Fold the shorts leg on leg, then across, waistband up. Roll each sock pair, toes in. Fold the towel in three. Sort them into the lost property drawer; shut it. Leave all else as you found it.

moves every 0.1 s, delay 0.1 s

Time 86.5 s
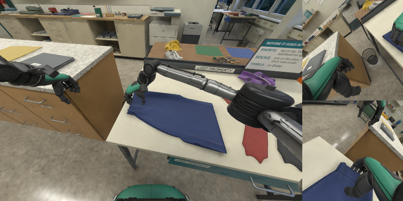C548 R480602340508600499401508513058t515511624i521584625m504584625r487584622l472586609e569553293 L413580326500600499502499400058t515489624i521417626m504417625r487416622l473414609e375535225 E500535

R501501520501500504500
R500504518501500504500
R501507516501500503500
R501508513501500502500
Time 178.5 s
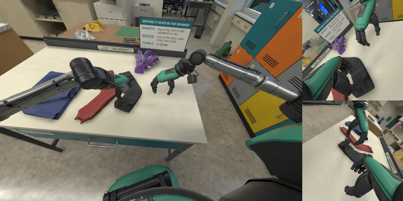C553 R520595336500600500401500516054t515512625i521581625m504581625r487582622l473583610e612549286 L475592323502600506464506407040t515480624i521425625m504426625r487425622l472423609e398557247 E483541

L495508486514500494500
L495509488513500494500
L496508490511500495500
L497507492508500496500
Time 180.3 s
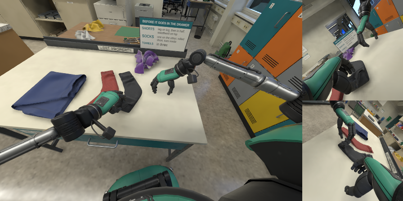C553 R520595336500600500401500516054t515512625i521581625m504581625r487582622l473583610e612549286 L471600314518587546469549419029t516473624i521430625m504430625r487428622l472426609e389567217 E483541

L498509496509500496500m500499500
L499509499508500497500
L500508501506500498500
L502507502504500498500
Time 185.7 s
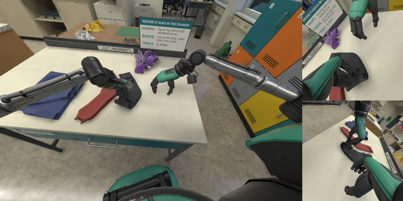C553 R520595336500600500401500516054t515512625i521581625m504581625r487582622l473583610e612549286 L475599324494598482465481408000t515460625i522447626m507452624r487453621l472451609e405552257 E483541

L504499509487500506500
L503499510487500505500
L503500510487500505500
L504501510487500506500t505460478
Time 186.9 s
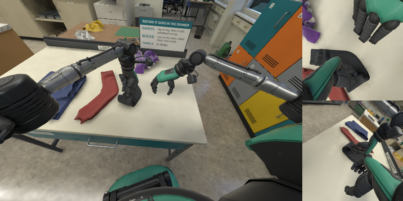C553 R520595336500600500401500516054t515512625i521581625m504581625r487582622l473583610e612549286 L478602333476572435474431432000t515460625i522447626m507452624r487453621l472451609e442545276 E483541

hold
hold
hold
hold
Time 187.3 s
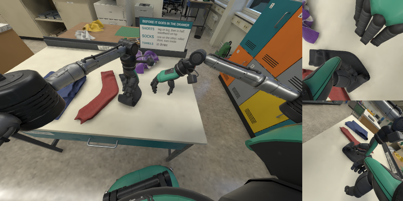C553 R520595336500600500401500516054t515512625i521581625m504581625r487582622l473583610e612549286 L479602334475571435474430433000t515460625i522447626m507452624r487453621l472451609e443545276 E483541

L500500500
hold
L501500501501500500500
L501501502502500500500
L502501503503501499500
L502502504503501498500
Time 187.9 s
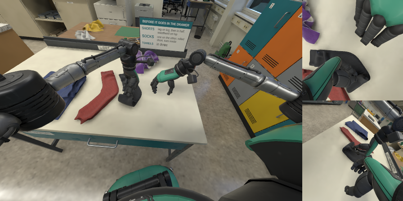C553 R520595336500600500401500516054t515512625i521581625m504581625r487582622l473583610e612549286 L479602334475573436474431432000t515460625i522447626m507452624r487453621l472451609e442545276 E483541

L502502505504500498500
L502502505504500499500
L503502505504500499500
L503502504503500499500
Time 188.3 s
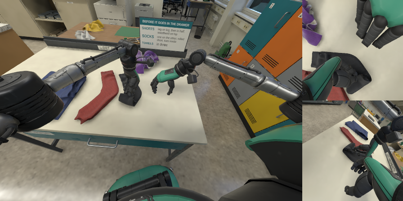C553 R520595336500600500401500516054t515512625i521581625m504581625r487582622l473583610e612549286 L480603337476577440472436429000t515460625i522447626m507452624r487453621l472451609e442545276 E483541

L501501503503500499500
L500501501
L500500500
hold
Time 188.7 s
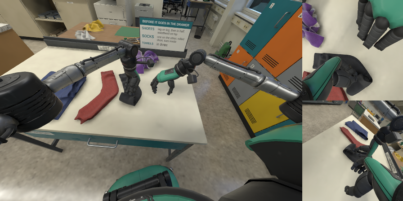C553 R520595336500600500401500516054t515512625i521581625m504581625r487582622l473583610e612549286 L480604338477579443472438426000t515460625i522447626m507452624r487453621l472451609e441545276 E483541

hold
hold
Lt505464481i497522490m498507496r500499501l500499500
Lt502482491i498506497m497499498r500492501l498493500
Lt501503498i499494499m498488501r499484502l499486500
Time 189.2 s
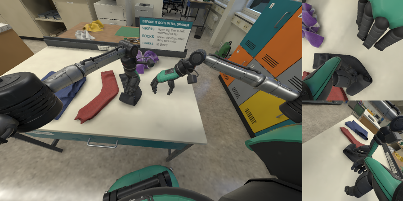C553 R520595336500600500401500516054t515512625i521581625m504581625r487582622l473583610e612549286 L480604338477579443472438427000t514460625i521446627m506452624r487450622l472449609e441545276 E483541

Lt501511500i500493499m499484502r500488500l500485500
Lt501514501i500490499m499485502r501492499l502492500
Lm499493501r501496499l502495500
Lt500503500i500496500m499499500
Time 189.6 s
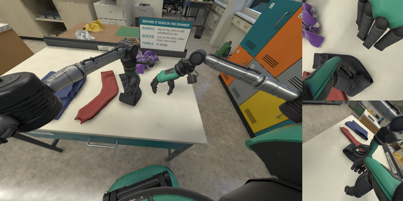C553 R520595336500600500401500516054t515512625i521581625m504581625r487582622l473583610e612549286 L480604338477579443472438427021t515471624i521436625m504435626r488437622l472435609e441545276 E483541

hold
Lt500499500i500501500
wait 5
L501499503501500499500t500505500i500495500m500494500r500494500l500494500
L503498506502500498500t500511500i500489500m500489500r500490500l500489500
L504496509504500498500r500490500
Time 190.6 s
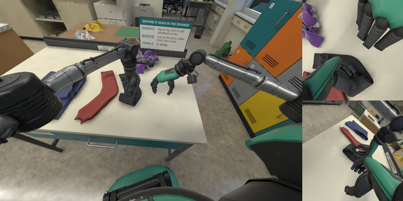C553 R520595336500600500401500516054t515512625i521581625m504581625r487582622l473583610e612549286 L481604339478579443471439426026t515474624i521433625m504432626r488432622l473430610e441545276 E483541

L505494510506500497500
L504489509509500496500
L502485507512500495500
L501482505513500495500
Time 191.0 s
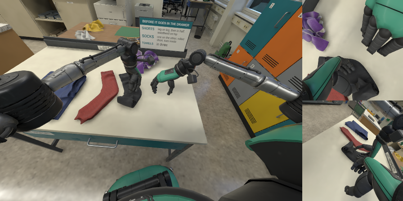C553 R520595336500600500401500516054t515512625i521581625m504581625r487582622l473583610e612549286 L482601343481586452469448420042t515482624i521425625m504425626r488424622l473422610e437545275 E483541

L500481502513499494500
L499484498513499494500
L498488493514500494500
L496491489514500494500e464502485
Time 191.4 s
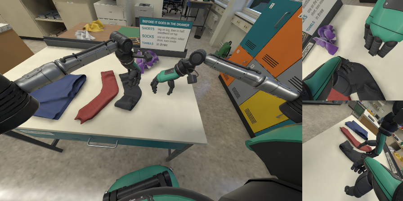C553 R520595336500600500401500516054t515512625i521581625m504581625r487582622l473583610e612549286 L483594344488595470466467412042t515482624i521425625m504425626r488424622l473422610e424545271 E483541

L494493486513500494500
L493495484513500494500
L494496484513500494500
L494497484513500494500
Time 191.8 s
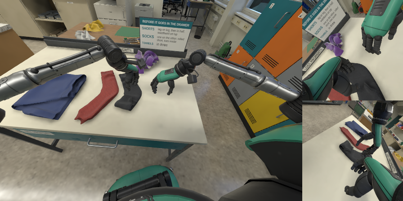C553 R520595336500600500401500516054t515512625i521581625m504581625r487582622l473583610e612549286 L481592339496599490464489407042t515482624i521425625m504425626r488424622l473422610e410547263 E483541

L494499485513500494500
L494501486513500494500
L495502487513500494500
L495502487513500494500
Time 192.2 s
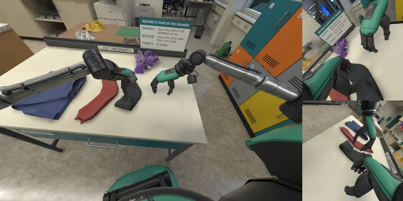C553 R520595336500600500401500516054t515512625i521581625m504581625r487582622l473583610e612549286 L479591335503600507464508407042t515482624i521425625m504425626r488424622l473422610e402550255 E483541

L495503487513500494500
L495505487514500494500
L495506488514500495500
L495507489512500495500
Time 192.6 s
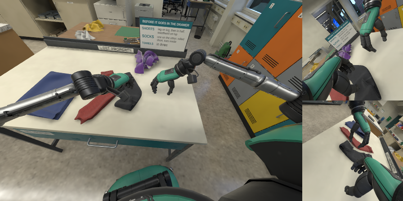C553 R520595336500600500401500516054t515512625i521581625m504581625r487582622l473583610e612549286 L477593329512595529466532411042t515482624i521425625m504425626r488424622l473422610e394558241 E483541

L496507490510500495500
L498506492508500496500
L499504495506500498500
L499502497503500499500
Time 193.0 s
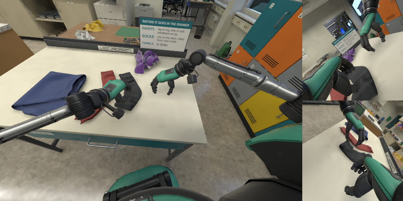C553 R520595336500600500401500516054t515512625i521581625m504581625r487582622l473583610e612549286 L476595326517589542469545417042t515482624i521425625m504425626r488424622l473422610e392563233 E483541

hold
hold
hold
L499500497t500499500i500501500m500501500r500501500l500501500
L497501494501499500500
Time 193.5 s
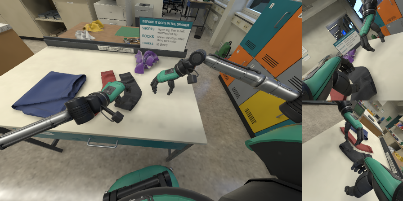C553 R520595336500600500401500516054t515512625i521581625m504581625r487582622l473583610e612549286 L476595326517588544469547417042t515482624i521425625m504425626r488424622l473422610e392563232 E483541

L495502490502498499500
L494502487503498499500e494501486
L494503486503497499500
L493504486503496499500
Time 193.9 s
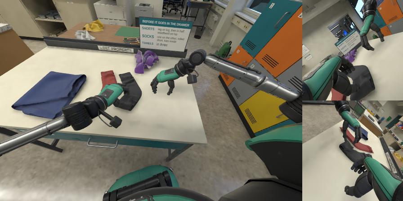C553 R520595336500600500401500516054t515512625i521581625m504581625r487582622l473583610e612549286 L474596322517587547471550418040t515481624i521426625m504426626r488425622l473423609e390564227 E483541

L494505487503496499500
L495506489503497499500
L496507491503497499500
L497507493504496499500
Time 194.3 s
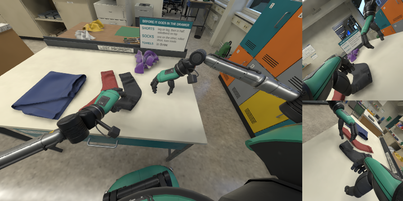C553 R520595336500600500401500516054t515512625i521581625m504581625r487582622l473583610e612549286 L471598317515584552476554419040t515481624i521426625m504426626r488425622l473423609e389567221 E483541

L498507495504496499500
L499507497503497499500
L500508500504498499500
L501509501504499499500
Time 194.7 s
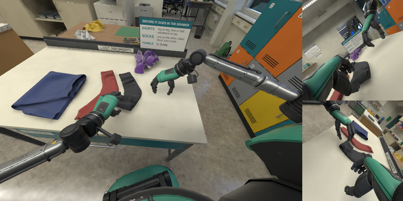C553 R520595336500600500401500516054t515512625i521581625m504581625r487582622l473583610e612549286 L471601315514581557481558421040t515481624i521426625m504426626r488425622l473423609e391571217 E483541

L501509503504499499500
L501508504504500499500
L501507504503500499500
L501505503502500499500
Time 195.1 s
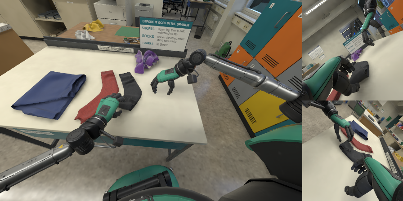C553 R520595336500600500401500516054t515512625i521581625m504581625r487582622l473583610e612549286 L471604317515578561482563425040t515481624i521426625m504426626r488425622l473423609e393574216 E483541

L501502502
hold
hold
L500501501t500498500i500503500m500503500r500503500l500501500
L500502502t500496500i500505500m500506500r500505500l500504500
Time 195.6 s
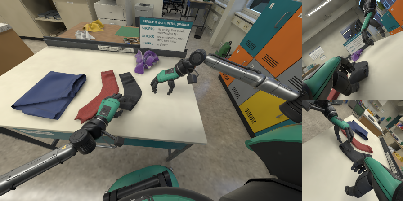C553 R520595336500600500401500516054t515512625i521581625m504581625r487582622l473583610e612549286 L471605317515577562483564425039t515480624i521426625m504426626r488425622l473423609e393575216 E483541

L500502502i500505500r500505500
L501502501t500497500i500505500m500506500r500505500l500504500
L501502501t500497500i500505500m500506500r500505500l500504500
Li500505500m500506500r500506500l500504500
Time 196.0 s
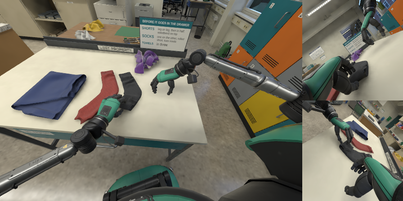C553 R520595336500600500401500516054t515512625i521581625m504581625r487582622l473583610e612549286 L471606318515577562483564425027t515474624i521432626m504433626r488432622l473428610e394576216 E483541

L501501502t500498501i500505500m500506500r500506500l500505500
L501501502501500501500t500497501i500506500m500506500r500506500l500505500
L500502502t500497501i500506500m500506500r500506500l500505500
L500502501t500495500i500506500m500506500r500506500l500506500
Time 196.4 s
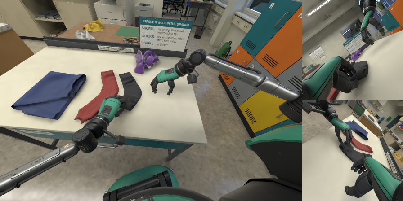C553 R520595336500600500401500516054t515512625i521581625m504581625r487582622l473583610e612549286 L472606319514576563482564426015t516470625i521439626m504441626r488439622l472434610e394576217 E483541

L500502502500499500500t499495500i500506500m500506500r500506500l500506500
L501502502t499495500i500506500m500506500r500506500l500506500
Lt500495499i500507499m500507499r500506500l500506500
L500502501t500494500i500508499m501507499r500506500l500506500
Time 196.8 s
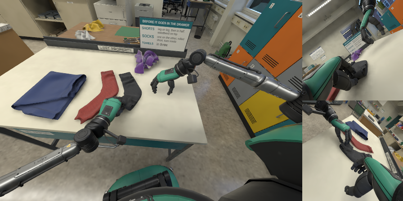C553 R520595336500600500401500516054t515512625i521581625m504581625r487582622l473583610e612549286 L472607319514576563483565426004t515465625i521445626m503447627r488447622l472442610e395577217 E483541

Lt500498499i500508498r500505499l500506500
Lt500489497i499507498m501506497l500507499
Lt502474490i498515494m501511494
Lt504462482i497522490m501514492r500501500
